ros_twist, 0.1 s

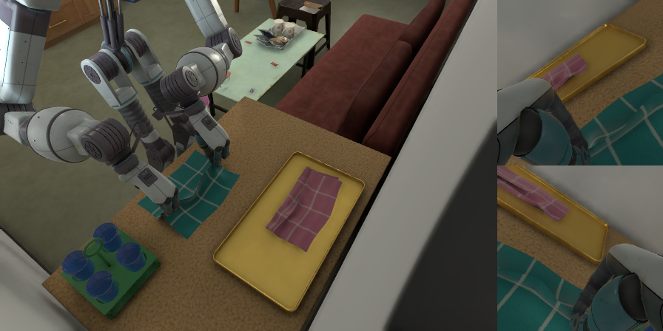R 465 -463 59, -1 1 -100, 99 -15 -1, 0, tips 22 50 151, 25 69 153, 9 56 78. L 495 -257 62, -1 0 -100, -99 15 1, 0, tips 21 -48 154, 25 -67 156, 9 -56 78. Base. Camera 898 -771 811, -31 56 -77, 89 46 -2

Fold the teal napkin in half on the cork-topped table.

right_twist: {linear: {x: 0.000, y: -0.005, z: 0.002}, angular: {x: 0.00, y: 0.00, z: 0.00}}
right_gripper: {position: 0.000}
right_thumb: {thumb_x: 0.000, thumb_y: 0.000, thumb_z: 0.000}
right_index: {index_x: 0.000, index_y: 0.000, index_z: 0.000}
right_middle: {middle_x: 0.000, middle_y: 0.000, middle_z: 0.000}
left_twist: {linear: {x: -0.006, y: -0.005, z: 0.015}, angular: {x: 0.00, y: 0.00, z: 0.00}}
left_gripper: {position: 0.000}
left_thumb: {thumb_x: 0.000, thumb_y: 0.000, thumb_z: 0.000}
left_index: {index_x: 0.000, index_y: 0.000, index_z: 0.000}
left_middle: {middle_x: 0.000, middle_y: 0.000, middle_z: 0.000}
cmd_vel: {linear: {x: 0.000, y: 0.000}, angular: {z: 0.00}}
